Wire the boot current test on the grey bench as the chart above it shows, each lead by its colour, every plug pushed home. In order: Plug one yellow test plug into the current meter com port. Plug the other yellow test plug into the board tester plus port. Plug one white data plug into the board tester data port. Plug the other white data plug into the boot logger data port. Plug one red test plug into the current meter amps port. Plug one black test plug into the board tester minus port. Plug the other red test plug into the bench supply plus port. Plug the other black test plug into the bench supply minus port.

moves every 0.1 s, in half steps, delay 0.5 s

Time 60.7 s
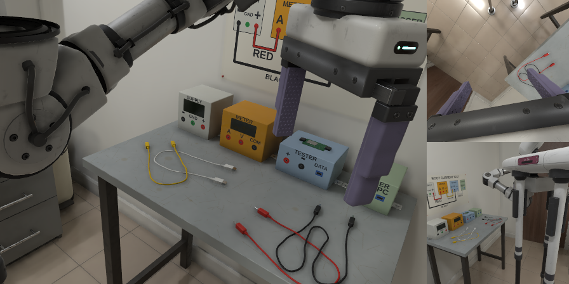C527 R528537315500600500469500595110e500503398

hold
B500497500
B500489500
B500480500
B500472500
B501467500
B501467500
B500471500
B500479500
B500490500
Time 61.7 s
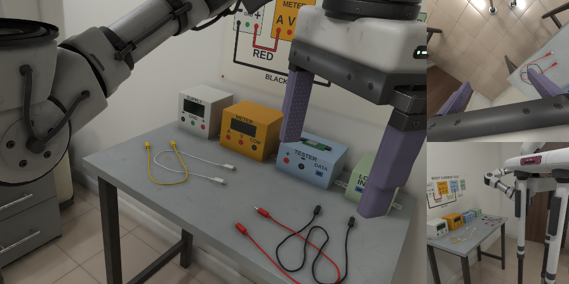C527 R530537308500600500469500595110e502503391

hold
hold
hold
hold
hold
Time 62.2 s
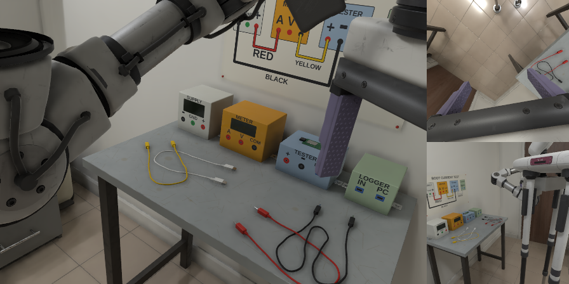C527 R535537295500600500469500595110e506503378

hold
hold
B500498505
B499495517
B499490533
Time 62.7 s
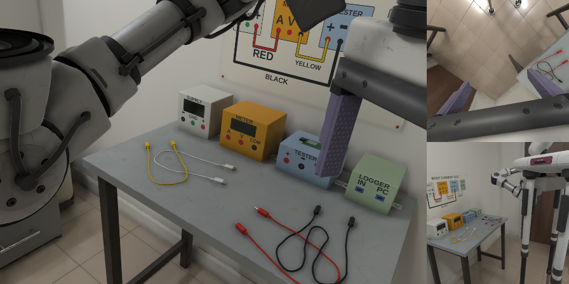C527 R535537296500600500469500595110e506503379

B499485547
B499481559
B498478566
B498477570
B499478570
B499479566
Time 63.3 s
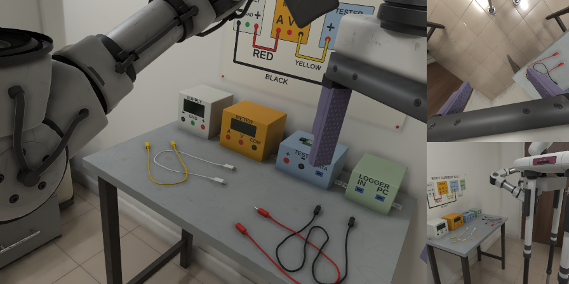C527 R535537304500600500462500592110e500503384

B499481558
B499485547
B499490533
B499495517
hold
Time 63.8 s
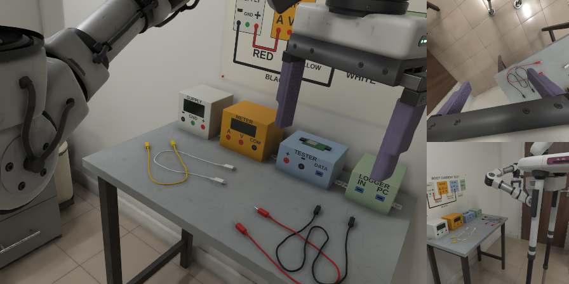C527 R533537327500600500440500580110e479503396

hold
hold
hold
R497500507500494500460
R491502518499484502460
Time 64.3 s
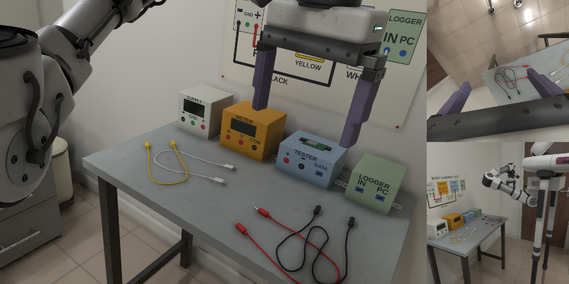C527 R530537337500600500432500573110e469503399

R482506533496470503460
R474514549494456504460
R468524562494444504460
R464532569494438504460
R464538574494436504460
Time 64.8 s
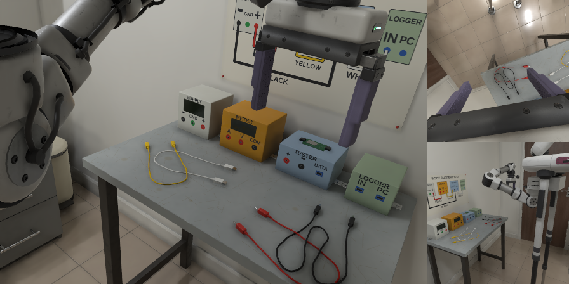C527 R530537338500600500428500570103e467503400

R463540576492434503500e402518506
R462542573493434501500
R461542575493434501500
R461542575492434498500
R462540573492434498500
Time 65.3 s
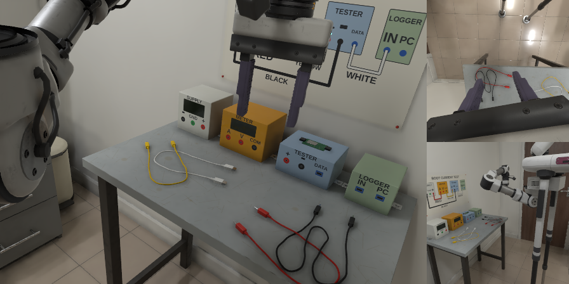C527 R522544354498600493404500527042e447507404

R462540573493434497500
R464542574495436497500
R463542576495436496500e421516470
R461542575494434495500
R462542573495434493500
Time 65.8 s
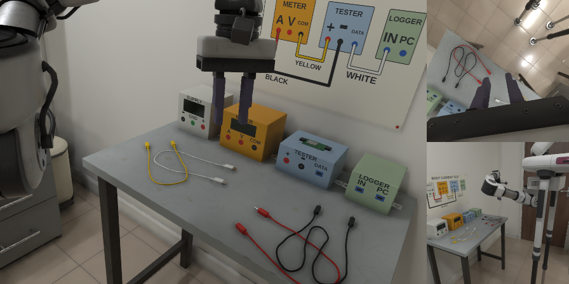C527 R512555374505599486406500467030e422513403

R462542573496434494500
R462540573499434493500
R462540573499434493500
R462540573499434493500
R463542576499434493500
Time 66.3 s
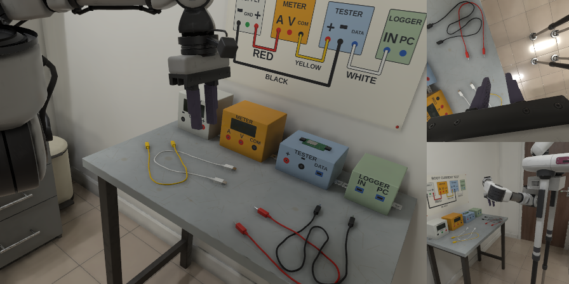C527 R503565392516598486437500423030e405518397

R463542576502434492500
R462542573502434492500
R462542573503434493500
R462542573503434493500
R461540575506434492500
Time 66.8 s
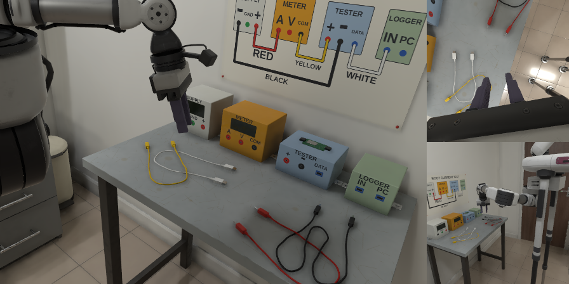C527 R492577413529596499498500400030e389523387

R462540573506434492500
R462540573507434495500
R464542574506434496500
R464542574508434497500
R464540574508434497500
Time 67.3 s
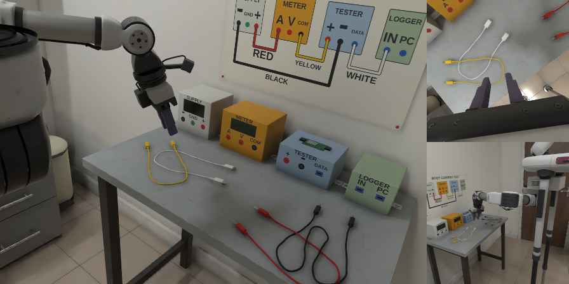C527 R483588433530593519555500417030e383525382

R464540574510434498500
R462542573510434498500
R463542571509434500500
R467540568508438502500
R475538557508450502500
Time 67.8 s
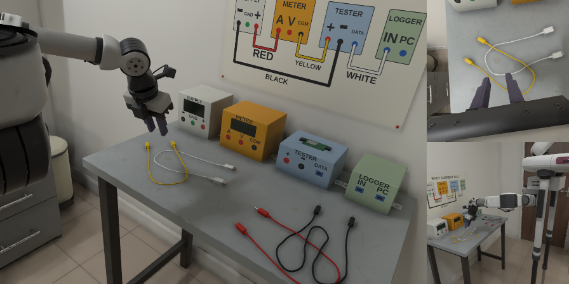C527 R474598450518591537590500457030e385526384

R480536541506462501500
R488526525504476502500
R495518511
R498510504502496501500
hold
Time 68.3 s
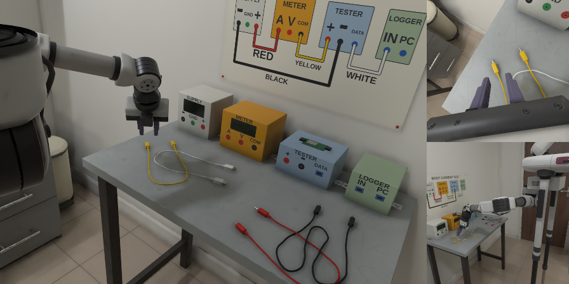C527 R464609469494588547599500514030e393533392

R500500500500500500500
hold
hold
R503504504
R504510506500502500500
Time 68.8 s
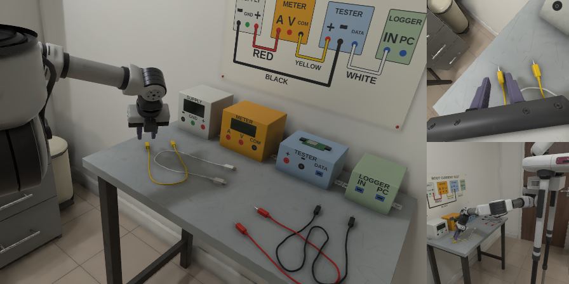C527 R462614474486587548596500528030e398538396

R503520508
R503528508499502502500
R502530505
R501528503
R500518500
R501510498
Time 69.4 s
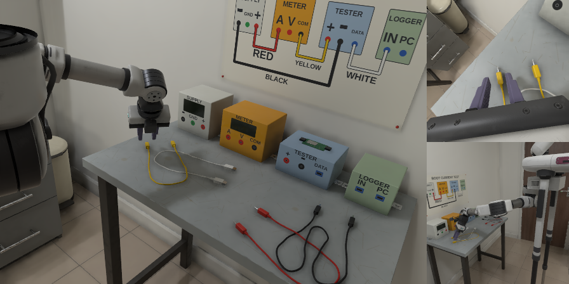C527 R462616475486587548596500528030e399539397

hold
hold
R500500500500500500470
hold
hold
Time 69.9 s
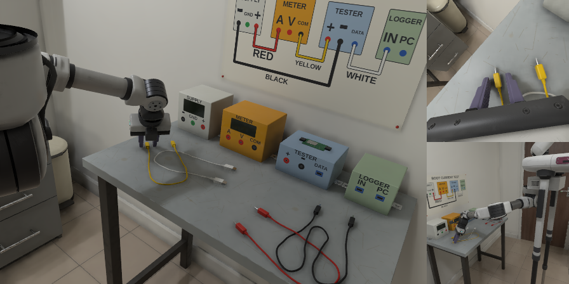C527 R463622475486587548596501527030e400543398

hold
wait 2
R500498500
R500482500
R500466500
R500456500
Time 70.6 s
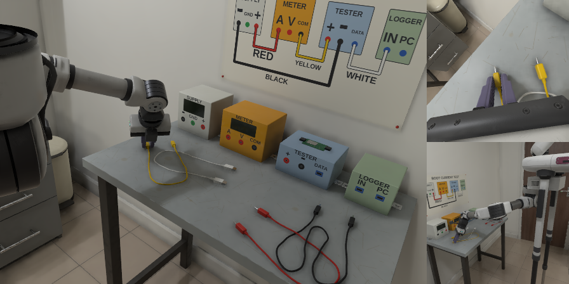C527 R463622475486587548596501527011e400543398

R500460500
R499476502
R499492502
R500500500
hold
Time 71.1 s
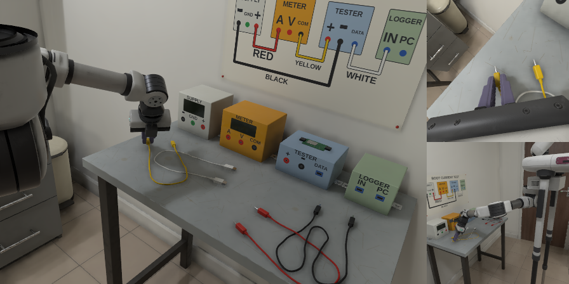C527 R463616475486587548596500527010e400540397

R503498499500502500500
R512490497500506500500
R529482492500510500500
R557472483500520500500
R585466477500532500500
R608474470501540498500
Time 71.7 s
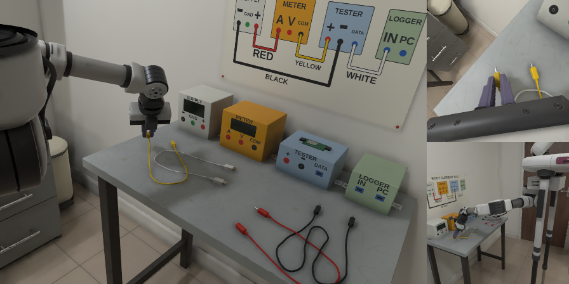C527 R463613475486587548596501526010e399538397

R621488466501544498500
R628496465500548500500
R628500465500548500500
R628502465501548498500
R627508464501546498500
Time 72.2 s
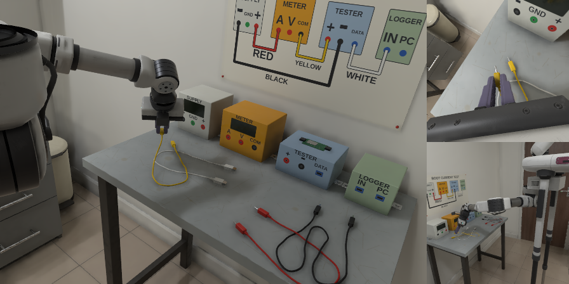C527 R480607470497587550600500505010e404535399

R623518466500544500500
R614528471500542500500
R595530484498534499500
R573526496499524497500
R546516507501512498500
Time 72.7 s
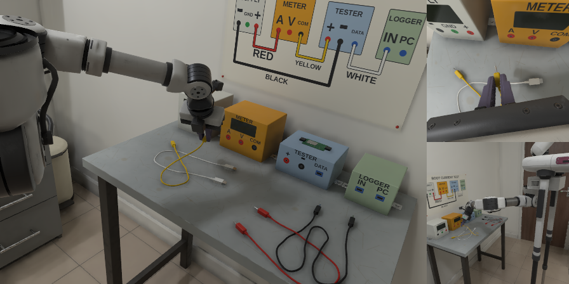C527 R514607461519586547593500463010e418537406

R524508514
R511500514500502500500
R505500507
hold
hold
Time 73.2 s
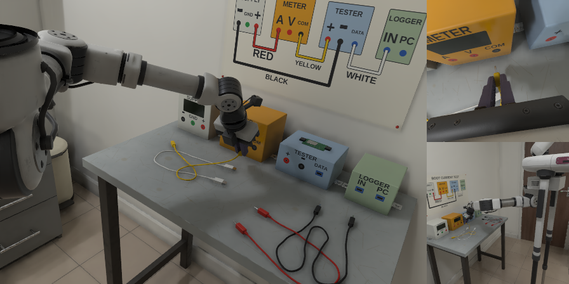C527 R536613457530586540580500440010e433543410

hold
R502498501
R505498504
R507498508
R507500508
R507498508
R507498508
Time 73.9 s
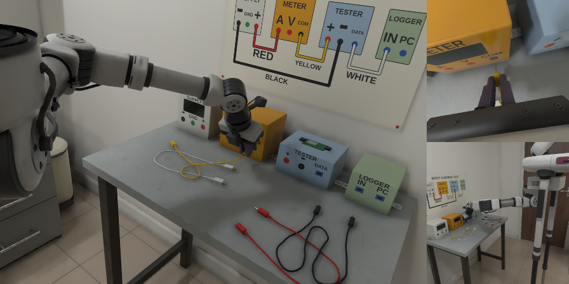C527 R538614459531586540579500439010e435543410

R507500508
R505500509
R505500509
R507500508
R507500508
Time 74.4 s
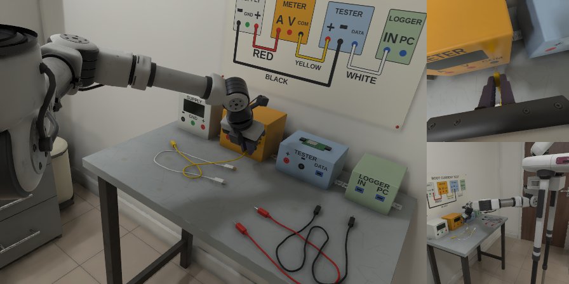C527 R540613461531586540579500439010e437543411

R508500511
R510500512
R508500511
R511500514
R513500515503500499500
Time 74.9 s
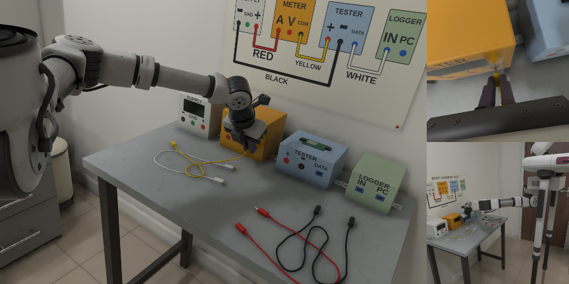C527 R541613463530587540579500439010e439544411

hold
R505500504
R503500504
hold
hold
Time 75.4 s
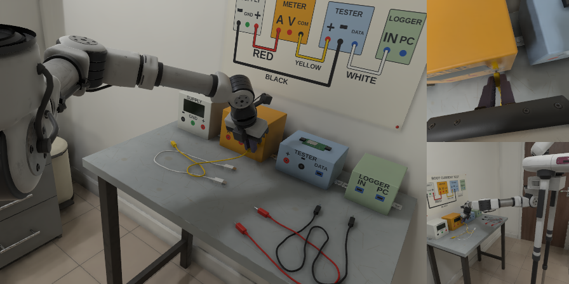C527 R542613465530587539579500439010e442544411

R500500500500500500500
hold
hold
hold
R500500500500500500519
hold
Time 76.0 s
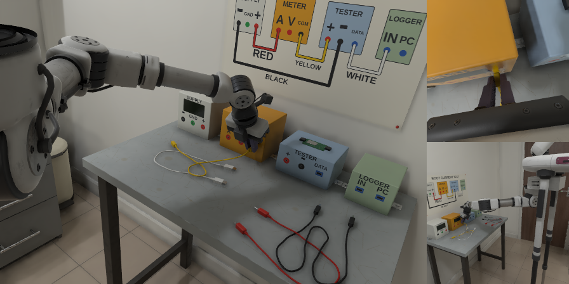C527 R542613465530587540579501439010e441544411

hold
hold
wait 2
R501498498
R497488496
R491476491501498498500
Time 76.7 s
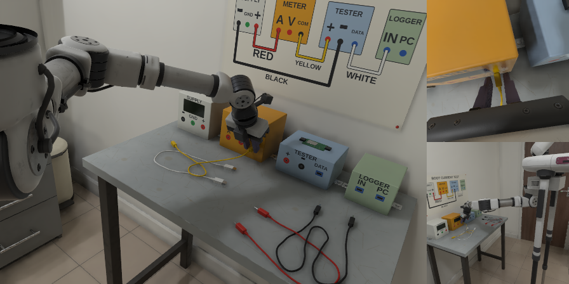C527 R542613465530587540579501439029e441544411

R479462488501496498500
R461458490500488500500
R438468503500476500500
R418484518500462500500
R396494532500450500500
R380500537498442499500
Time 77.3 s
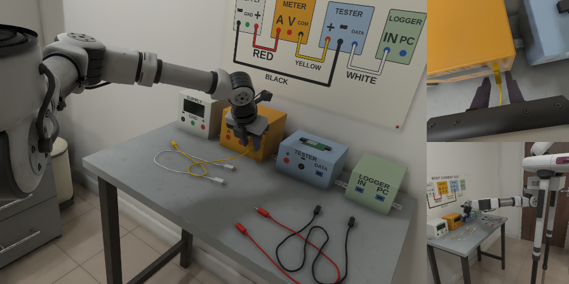C527 R541610463530586540580500440029e440542411

R373502541500438500500
R374502539500438500500
R379506539500440500500
R387516536500444500500
R410532530499456502500
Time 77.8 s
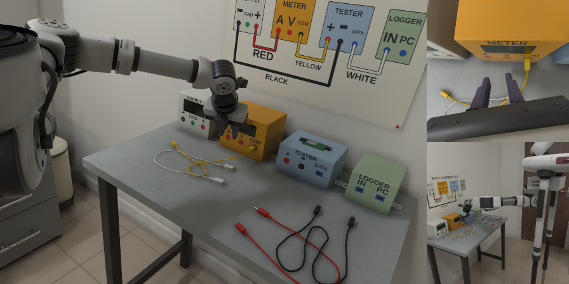C527 R517604468514586548596499473029e425537408

R437542520499468502500
R466540510500482500500
R485530504
R497516501
R500506500
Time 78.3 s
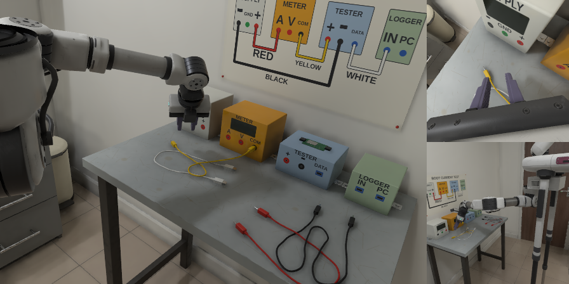C527 R487608478489587549597499523029e416538405

hold
hold
R502502501499494502500
R501504503499488502500
R501512503499482502500
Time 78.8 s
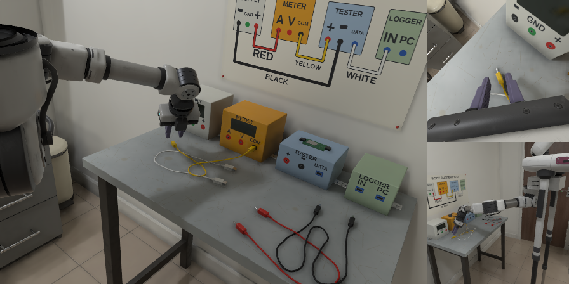C527 R483614480485587548595499531029e416541405

R500520504501480503500
R500528504502484501500
R499532502500490500500
R500526500
R502518501
hold
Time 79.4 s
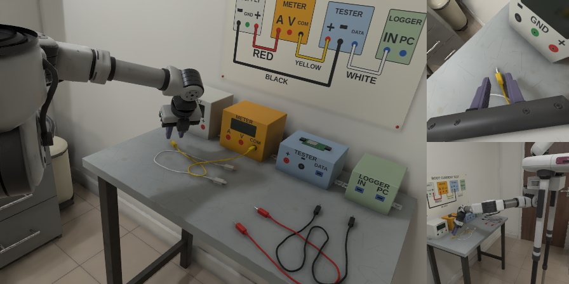C527 R483616480480587545592500540029e421543407

hold
R500500500
R500500500500500500470
hold
hold
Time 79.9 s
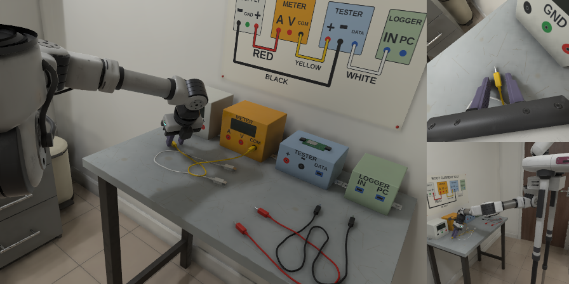C527 R483622481477587544589500546029e423546408

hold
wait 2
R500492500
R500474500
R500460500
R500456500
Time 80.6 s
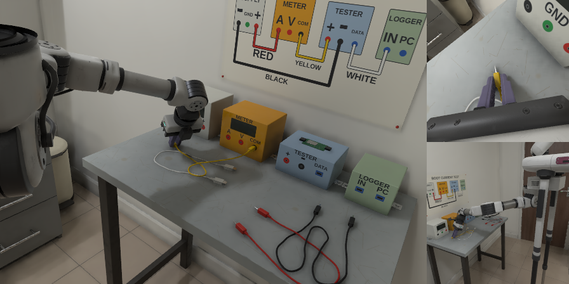C527 R483622481477587544589500546011e423546408

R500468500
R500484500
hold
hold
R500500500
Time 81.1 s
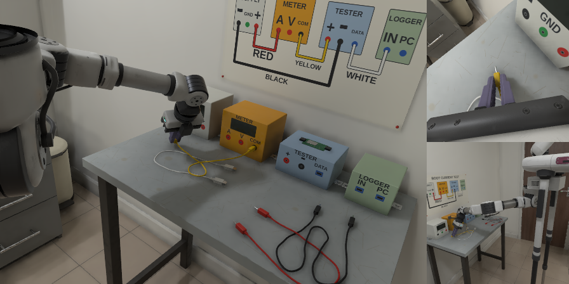C527 R483617481477587544589500546011e422543407

R506494496500502500500
R518486491500508500500
R539476479500518500500
R565468463500528500500
R589468450500538500500
R606480442500546500500
